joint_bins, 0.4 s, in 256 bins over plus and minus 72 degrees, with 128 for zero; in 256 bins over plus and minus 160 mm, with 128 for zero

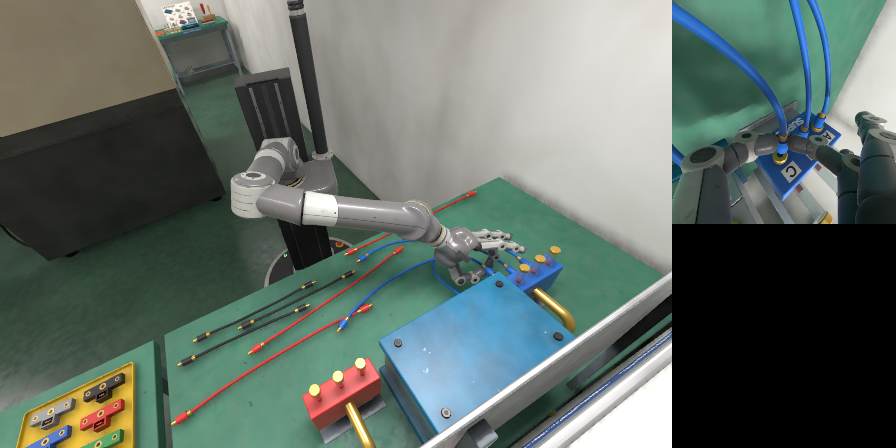R joints 13 71 77 97 -92 32 -20, 597 522 94, 23 72 -66, -25 70 67, 10, tips 0 -19 158, 30 100 174, 0 14 161, -30 93 177. Torso joints 682. Base. Camera 1047 119 811, -72 3 -70, 16 98 -12

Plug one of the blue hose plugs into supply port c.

126 130 128 122 132 131 121 0 128 128 128 128 127 128 128 128 128 128 129 128 128 128 128 128
